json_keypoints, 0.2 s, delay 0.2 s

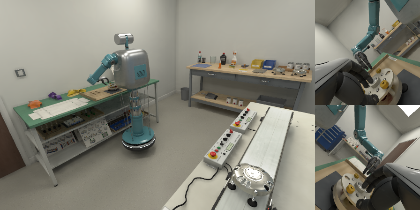R 424 -85 133, -1 49 -87, 0 87 49, 26, tips 15 27 125, 23 67 125, 7 67 125. L 424 102 134, -1 -49 -87, 0 87 -49, 26, tips 15 -26 124, 24 -67 125, 6 -67 125. Base. Camera -1534 1245 739, 62 -67 -41, -75 -66 -4
{"right": {"points": [424.8, -143.5, 238.2, 424.0, -105.0, 122.2, 424.0, -65.1, 144.5], "thumb": [15.3, 26.6, 124.7], "index": [23.4, 67.2, 125.1], "middle": [6.7, 67.5, 125.0]}, "left": {"points": [424.6, 159.8, 238.4, 423.7, 121.6, 122.3, 423.8, 81.4, 144.7], "thumb": [15.3, -26.1, 124.1], "index": [23.8, -67.0, 125.3], "middle": [6.3, -67.2, 125.4]}, "base": [0.0, 0.0, 0.000]}

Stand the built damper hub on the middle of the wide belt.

{"right": {"points": [432.1, -174.1, 197.5, 432.2, -110.3, 93.3, 432.0, -76.4, 124.2], "thumb": [15.5, 26.7, 124.8], "index": [23.3, 67.7, 125.4], "middle": [6.6, 67.7, 125.1]}, "left": {"points": [432.1, 190.0, 199.2, 432.3, 126.6, 94.7, 432.2, 92.2, 125.8], "thumb": [15.2, -25.5, 124.4], "middle": [6.3, -67.4, 125.5]}}
